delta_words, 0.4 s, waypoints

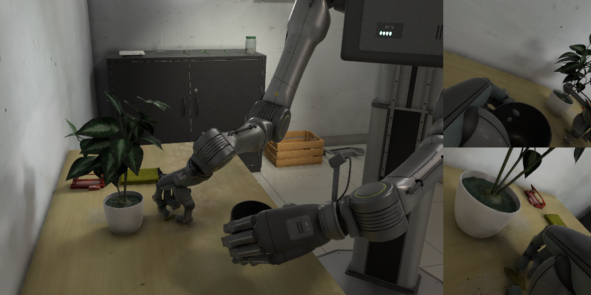R -118 520 918, -3 100 2, -76 -4 65, 15, tips 20 33 127, 20 79 129, 7 52 88, -12 48 79, -25 46 71. L 59 408 696, -40 53 75, 88 0 47, 78, tips 18 -4 148, 25 -100 149, 5 -100 149, -15 -96 144, -32 -106 130. Camera 1246, 0 33 94, 100 -1 0

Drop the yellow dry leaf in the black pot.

R right 1 down 4 away 1 tipaway 0 close 6t501504501i501495500m500500500r500500500l500501499 L near 1 tipaway 0 close 15t500490500i499505500m500504499r500503500l500500500
